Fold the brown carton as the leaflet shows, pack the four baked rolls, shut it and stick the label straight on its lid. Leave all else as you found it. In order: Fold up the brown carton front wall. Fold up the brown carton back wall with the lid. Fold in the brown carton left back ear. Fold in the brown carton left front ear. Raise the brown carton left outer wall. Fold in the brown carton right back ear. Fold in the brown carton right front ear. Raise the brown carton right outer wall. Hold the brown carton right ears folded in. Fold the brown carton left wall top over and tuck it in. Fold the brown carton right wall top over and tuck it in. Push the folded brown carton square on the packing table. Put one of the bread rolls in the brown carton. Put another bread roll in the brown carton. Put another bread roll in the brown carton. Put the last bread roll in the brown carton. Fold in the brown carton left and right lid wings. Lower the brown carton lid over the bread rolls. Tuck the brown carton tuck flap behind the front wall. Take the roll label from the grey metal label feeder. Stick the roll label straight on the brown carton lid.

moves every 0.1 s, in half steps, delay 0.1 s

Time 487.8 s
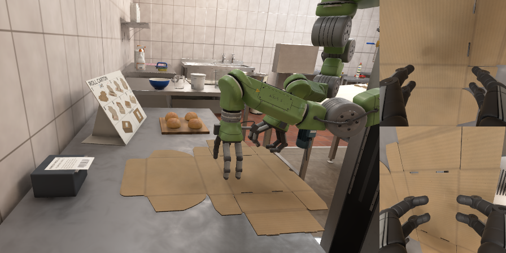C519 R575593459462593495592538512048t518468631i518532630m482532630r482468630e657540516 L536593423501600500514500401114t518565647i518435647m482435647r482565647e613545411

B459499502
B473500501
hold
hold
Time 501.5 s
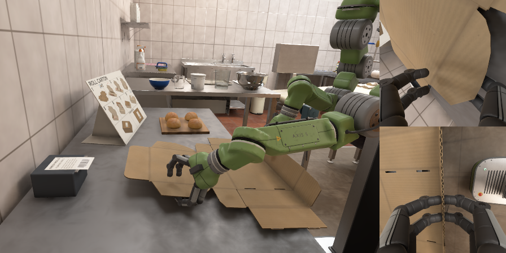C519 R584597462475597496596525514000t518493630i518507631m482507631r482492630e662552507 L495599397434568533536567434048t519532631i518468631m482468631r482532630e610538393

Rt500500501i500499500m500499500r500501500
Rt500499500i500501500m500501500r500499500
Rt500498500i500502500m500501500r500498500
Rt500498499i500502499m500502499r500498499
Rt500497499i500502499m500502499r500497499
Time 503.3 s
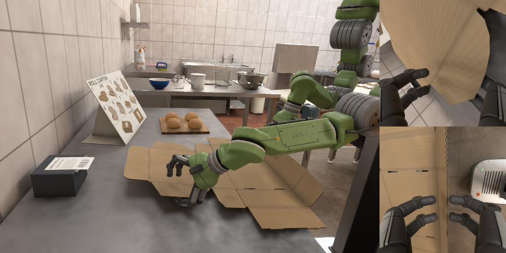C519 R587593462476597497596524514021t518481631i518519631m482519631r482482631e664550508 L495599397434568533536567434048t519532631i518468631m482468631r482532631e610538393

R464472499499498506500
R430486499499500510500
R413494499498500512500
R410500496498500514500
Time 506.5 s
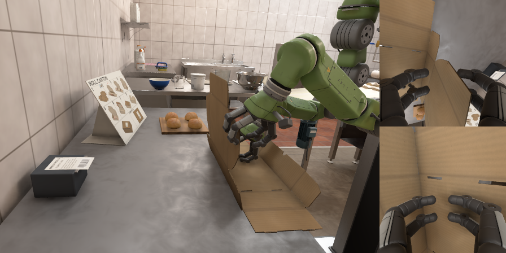C519 R550605460451587493586550514021t518481631i518518631m482517631r482482631e648558499 L539563399464591519411472465048t519532631i518468631m482468631r482531630e628543399

L583508511475512489500r500499500
Rm500513504 L575514512480508487500
L563520510483506488500
Rm500514504 L555522509485504490500
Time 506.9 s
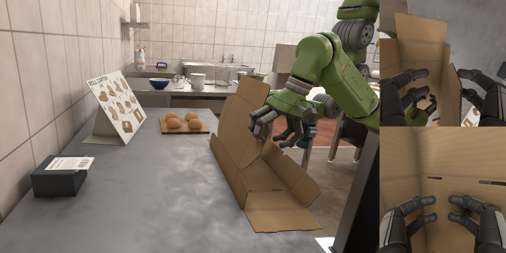C519 R550605460451587493586550514021t518481631i518518631m482517631r482482631e648558499 L557564400471596504406472480048t519532631i518468631m482468631r482531631e640545404

L552522507487504490500e547500512
Re517502508 L540516505489502492500e539494507
L518508502r500499500
Ri500508503m500514504 L492502499502500498500r500499500
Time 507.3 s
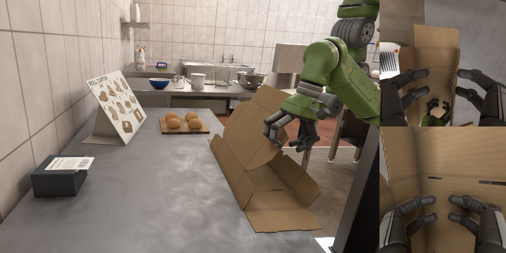C519 R549605460451587493586550514021t518482631i518518631m482517631r482482631e648557499 L569567401476597495404476485048t519532631i518468631m482468631r482532631e649546406

L466492498508498501500r500498499
L448486495511496506500
L441484492513496508500
L435484491517496508500
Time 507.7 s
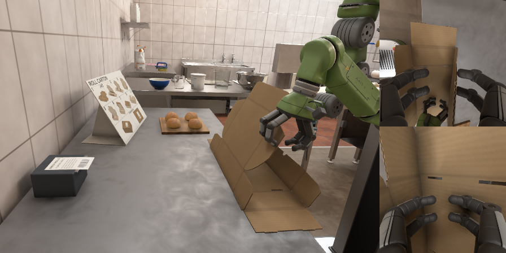C519 R549605460451587493586550514021t518481631i518518631m482517631r482482631e648557499 L563566401475597499405475483048t519532631i518468631m482468631r482532630e645544405

L427488490523494509500
Re517512508 L418494491525488509500e452478480
L414498493527482510500
Rm500514504 L414504493527478510500t499500500r500501501
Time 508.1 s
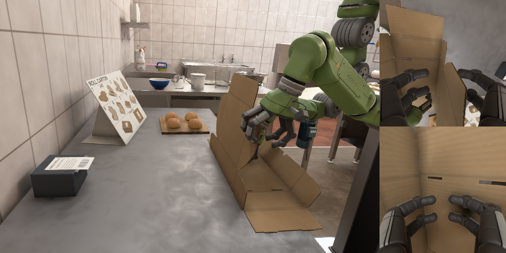C519 R549605460451587493586550514021t518481631i518518631m482518631r482482631e648557499 L548563399469594512407473474048t519532631i518468631m482468631r482531630e634540401

Rm500514503 L416512493529474508500
L418518495532472504500
Ri500507503 L420524495532470504500
L428526482528470504500
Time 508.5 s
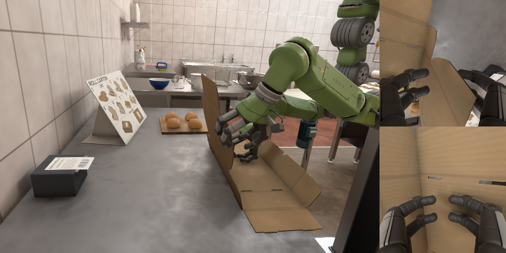C519 R549605460451587493586550514021t518481631i518518631m482518631r482482631e648558499 L532565399463590524414477455048t518533631i518468631m482468631r482532631e623537397

Rm500514504 L443524460524474501500
L456520438518478500500t501499499
L470516425514480502500
L482510439508486501500
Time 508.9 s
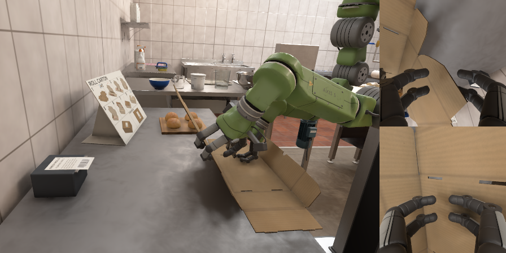C519 R549605460451587493586550514021t518481631i518518631m482518631r482482631e648557499 L517570391457584534425488435048t518532631i518468631m482468631r482532631e616534391

L492506469
Ri500506503
hold
hold
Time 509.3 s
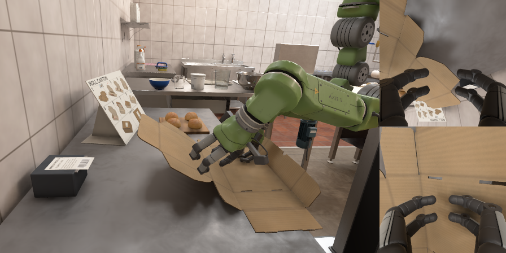C519 R549605460451587493586549514021t518481631i518518631m482518631r482482631e648557499 L515572383455582535429491430047t519532630i518468631m482468631r482532631e614532387

hold
hold
L496502501
Rm500515505
L496502501
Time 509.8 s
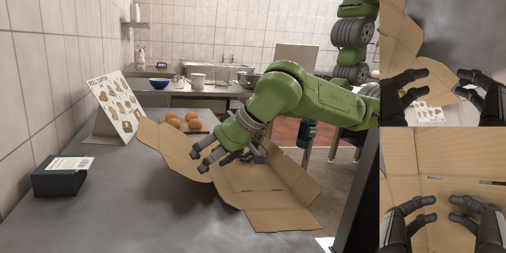C519 R549605460451587493586550514021t518481631i518518631m482518631r482482631e648558499 L515572383455582534429490430047t519532630i518468631m482468631r482532631e614532387

Ri500505503
hold
L502502500
L519528492489514490500
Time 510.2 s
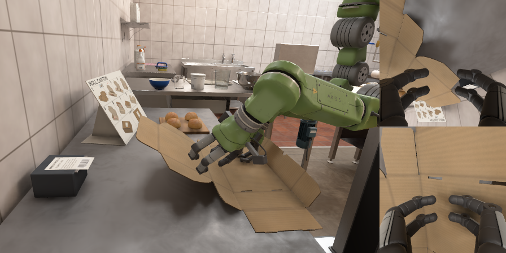C519 R549605460451587493586550514021t518481631i518518631m482518631r482482631e648557499 L514572383455582534429490430047t519532630i518468631m482468631r482532631e614532387

Rm500514504 L539558481477530479500
L550576476469540474500
L554580475467542471500
L554580477467542471500
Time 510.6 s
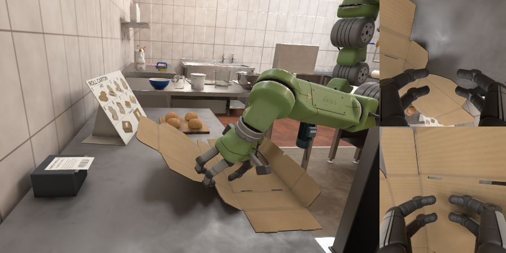C519 R549605460451587493586550514021t518481631i518518631m482518631r482482631e648558499 L520580380468590530419491442047t519532630i518468631m482468631r482532631e612531386

L551578479469542472500
L539572495477532479500
L520562517483518488500
L506548533491508495500
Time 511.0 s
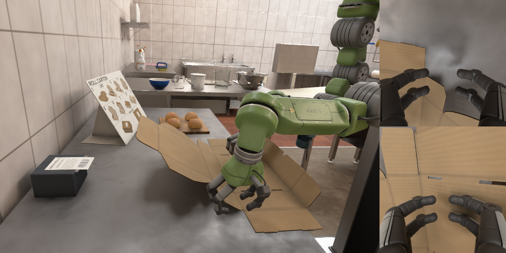C519 R549605460451587493586549514021t518481631i518518631m482518631r482482631e648557499 L533599375495599514404499473047t519532630i518468631m482468631r482532631e609532388

L498530542
Ri500504503 L494514546
L494502546500498500500
L507486541500478498500
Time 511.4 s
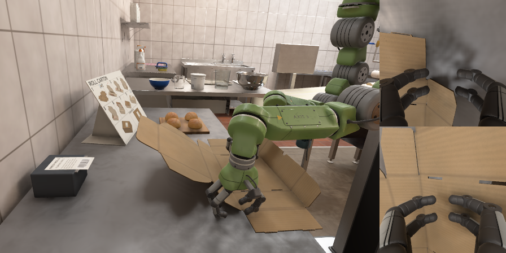C519 R549605460451587493586549514021t518481631i518518631m482518631r482482631e648557499 L533606384498599510403501476047t519532630i518468631m482468631r482532631e609534393

L521468537499450494500
L525462538499432494500
L522462543499424494500
L518466549501422492500r500499499
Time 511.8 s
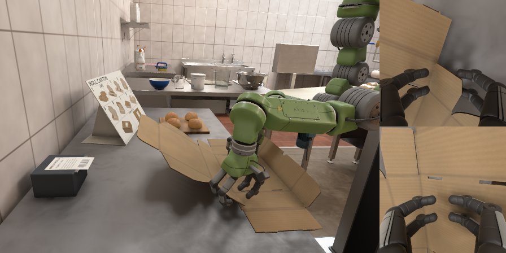C519 R549605460451587493586549514021t518481631i518518631m482518631r482482631e648557499 L536602391498600509411503454047t519532630i518468631m482468631r482532631e614536398

L511470554501420492500t499500501
L505478557501420492500
L500482559503420492500
L492488561505422493500r500498499
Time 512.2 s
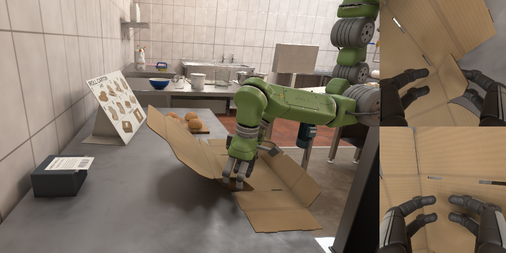C519 R549605460451587493586550514021t518481631i518518631m482518631r482482631e648558499 L539594403498600507459506409048t518532631i518468631m482468631r482534631e617534403

L486496563505428493500t500500499r500497499
L484500560513448494500
L482504556522468499500e489500505
L481512550526484501500
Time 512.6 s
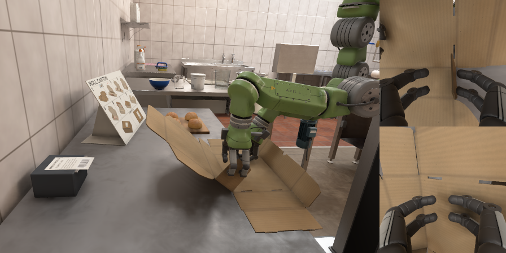C519 R549605460451587493586550514021t518481631i518518631m482518631r482482631e648558499 L537593416498599512508512401048t518532631i518468631m482468631r482533630e615530408

L478518543526494501500r500497500
L475526537524498503500
L476530531522500503500
Ri500505504 L483520520516500502500
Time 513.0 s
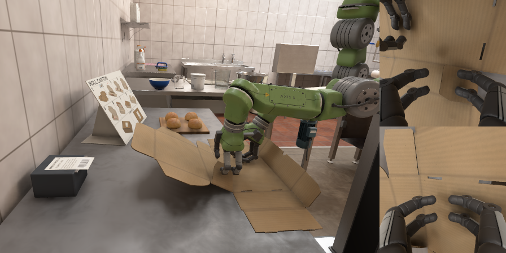C519 R549605460451587493586550514020t518481631i518518631m482518631r482482631e648558499 L533595426496596527516528405048t518532630i518468631m482468631r482531630e612531407

L493506505
Rm500514504 L511492489494500501500
L528480473482502498500r500501501
L535472466478502497500
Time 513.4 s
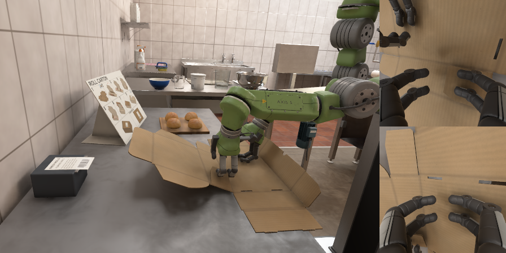C519 R549605460451587493586549514021t518481631i518518631m482518631r482482631e648558499 L532598428495594534515534407048t518532630i518468631m482468631r482530630e611531407

L537472467478502497500r500502501
L542472473482502498500r500502500
Ri500505503 L551472483486502498500
L559474494
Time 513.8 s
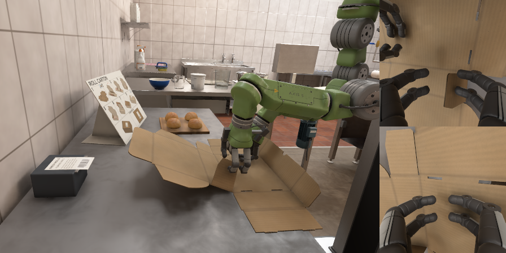C519 R549605460451587493586549514021t518481631i518518631m482518631r482482631e648558499 L540592421496598520515520403048t518532630i518468631m482468631r482532631e619532408

L565476498496498497500
L573484485496470497500
L579492468492436499500
L558498471492444499500
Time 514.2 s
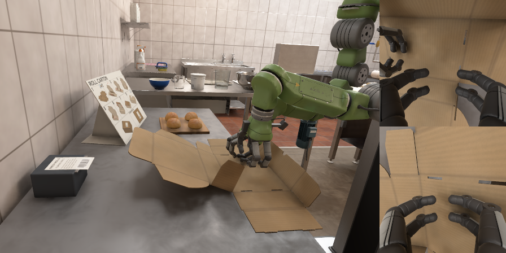C519 R549605460451587493586549514021t518481631i518518631m482518631r482482631e648558499 L554587419495599515523516404048t518532630i518468631m482468631r482532631e633534408

Ri500505502 L524500489496476497500
L500502498
L496502499500500498500
hold
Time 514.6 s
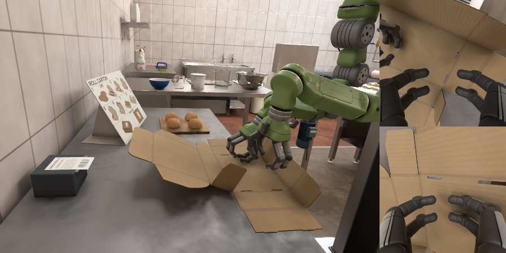C519 R550605460451587493586550514020t518481631i518517631m482518631r482482631e648558499 L562586416492599510546513412048t518532630i518468631m482468631r482532631e642535408

L500502498500498500500
L528500486496470499500
Rm500513504e515508508 L563498468492434501500e571520499
Re515506508 L582498458490414501500e585532499
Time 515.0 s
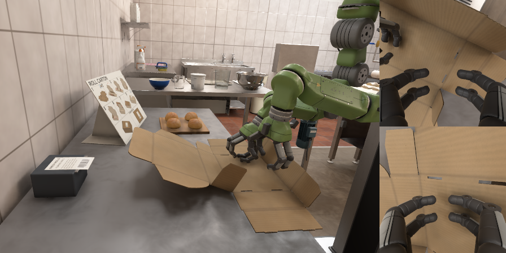C519 R549605460451587493586549514020t518481631i518518631m482518631r482482631e648558499 L564586414491599509553512416048t518532630i518468631m482468631r482532631e645536407

Re515506508 L587498455488408500500e581530499
Re517506508 L585498455488408500500e575520500
L582500456488408498500e569506499
Ri500506503 L572510461490420499500e557500499
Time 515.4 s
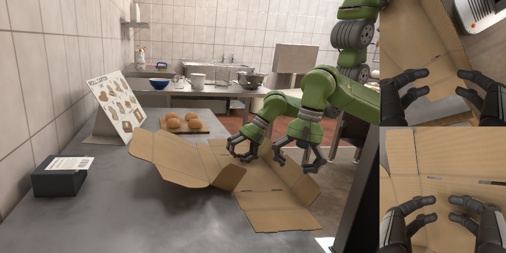C519 R550605460451587493586550514020t518481631i518518631m482518631r482482631e648558499 L582585405489599494594508466048t518532630i518468631m482468631r482532631e663542407

L555524469490436499500e544498500
L529538480494462497500e524502499
L503544492498486498500
L486548498
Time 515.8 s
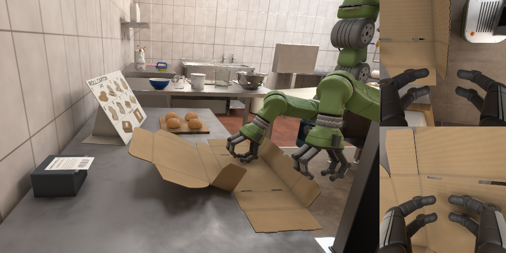C519 R550605460451587493586550514020t518481631i518518631m482518631r482482631e648557499 L594589398494599484599507511048t518532630i518468631m482468631r482532631e673542407

L478548499
L474546497
L474544497
L465522503503524496500
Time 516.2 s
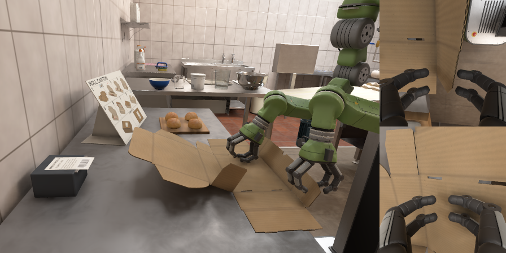C519 R550605460451587493586550514020t518481631i518518631m482518631r482482631e649557499 L591599397495599484599507512048t518532630i518468631m482468631r482532631e670545407

Ri500507503 L452494512505554491500
L449480521508574489500
L454482528508582487500r500499500
Rm500512504 L463484535510586489500
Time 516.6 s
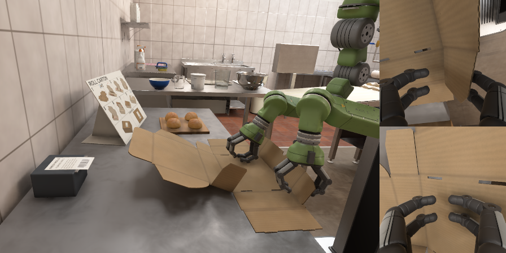C519 R550605460451587493586550514020t518481631i518518631m482518631r482482631e649557499 L582600400496599489598501479048t518532630i518468631m482468631r482533631e660546407

L470484542509588491500
L478486547511588493500
L483488550511588495500
Ri500507504 L491492553512584500500t501499501
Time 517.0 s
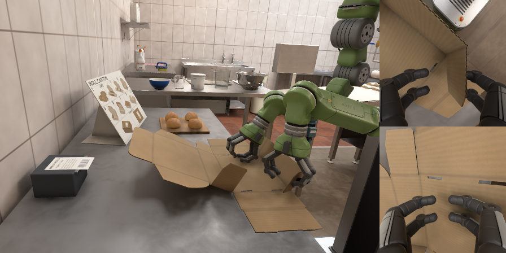C519 R550605460451587493586550514020t518481631i518518631m482518631r482482631e649557499 L576597409499600497565499424048t518533631i518468631m482468631r482533631e653545408

L495494556516574502500
L499496556524554505500e500512502
L501500557529532506500
Ri500507503 L507504553529514506500
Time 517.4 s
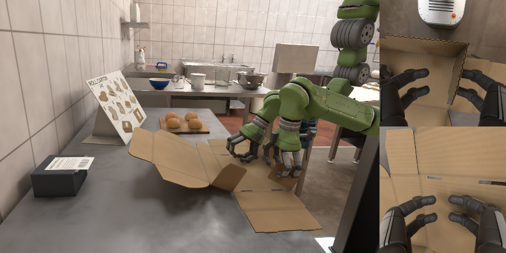C519 R550605460451587493586550514020t518481631i518518631m482518631r482482631e648557499 L575595419498600507520507402049t519533632i518468631m482468631r482532631e651546409

L514508548524506503500t500498499
L521512543520502503500
L521514539516500502500
L515510526512500502500
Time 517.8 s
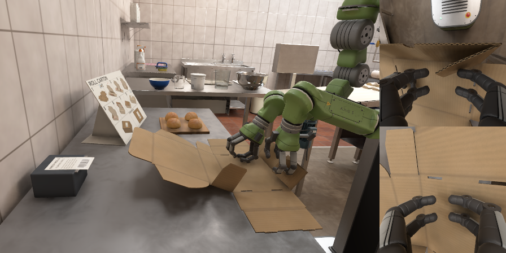C519 R550605460451587493586550514020t518481631i518518631m482518631r482482631e648558499 L578596432496596528509528404048t519532631i518468631m482468631r482532631e656548408

L505504509
L492494483494498497500t499500500
L479480463484498496500
L474472452480498495500
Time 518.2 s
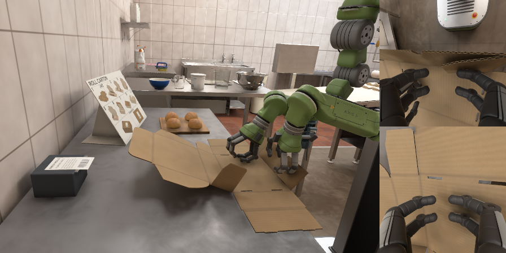C519 R550605460451587493586550514020t518481631i518518631m482518631r482482631e648558499 L580596434496595531509531405047t519531631i518468631m482468631r482532631e658549408

L474468450480498497500t500501500
L484458455480494497500
Ri500508503 L491442464480490495500
L496432471480490495500
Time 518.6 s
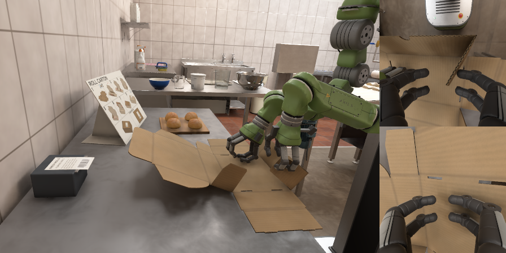C519 R550605460451587493586550514020t518481631i518518631m482518631r482482631e648558499 L575589424497599517512517402048t518532631i518468631m482468631r482532631e651544408

L499432476482490496500
L500454484488492496500
L499482494
hold
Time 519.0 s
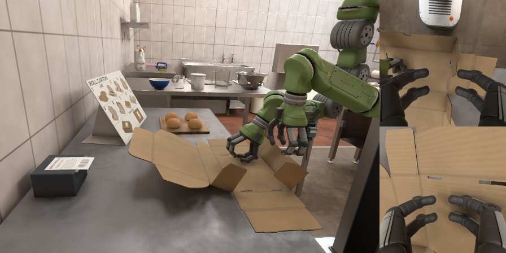C519 R550605460451587493586550514021t518481631i518518631m482518631r482482631e648558499 L575576418499600505519505402048t518532631i518468631m482468631r482532631e649535409

L496502499
hold
L499502496
L503510464500502500500
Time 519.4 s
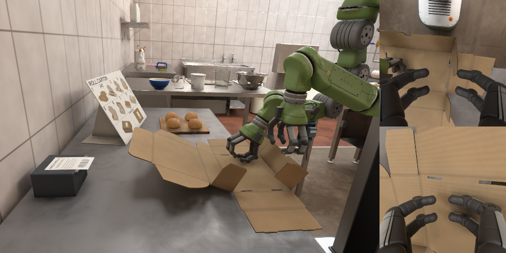C519 R550605460451587493586550514021t518481631i518518631m482518631r482482631e648558499 L575576418499600505519505402048t518532631i518468631m482468631r482532631e648535409

Rm500511504 L506520424502506500500
L509526400502506500500
L512530395502506500500
L513536401508506499500
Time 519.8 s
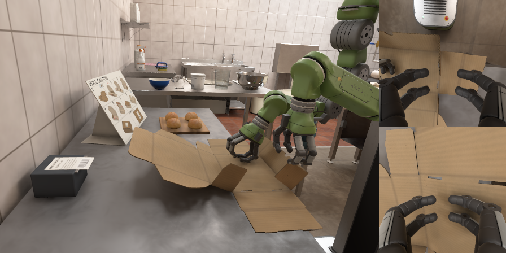C519 R550605460451587492586550514021t518481631i518518631m482518631r482482631e648558499 L577579405499600506516506402048t518532631i518468631m482468631r482532631e650538405

L516544409516504498500
L521554420525502495500
Ri500508502 L525562431533502492500
L528568439536502491500
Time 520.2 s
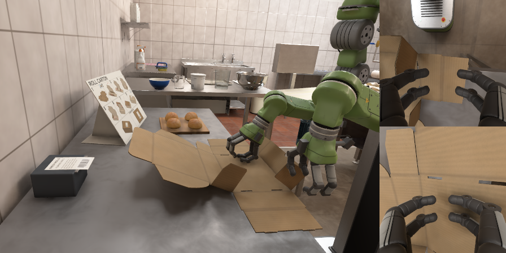C519 R550605460451587492586550514021t518481631i518518631m482518631r482482631e648558499 L581588385501598518513518403048t518532631i518468631m482468631r482532631e651541399

L527568447536500491500
Ri500508503 L527564467532500490500
L523558491525500491500
L516544514517500494500
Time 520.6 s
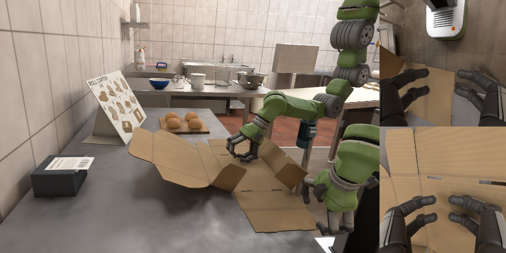C519 R550605460451587492586550514020t518481631i518518630m482518631r482482631e649558499 L587602375508589544515543411048t518532631i518468631m482468631r482532631e646543390

L506528529511500495500
L499510540
Ri500509504 L494496544497502496500
L495468536482502496500
